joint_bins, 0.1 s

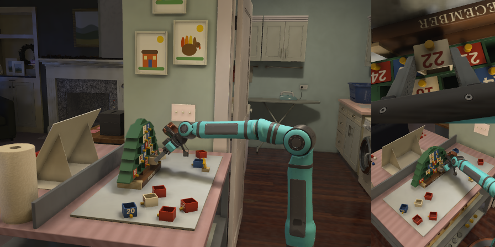R joints 11 -2 99 19 41 -28, 782 -92 100, 70 8 -71, -12 99 0, 50. Base. Camera 71 1576 638, 31 -93 -19, -95 -32 2

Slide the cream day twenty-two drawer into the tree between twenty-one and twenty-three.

127 130 126 127 128 129 102 128 128 128
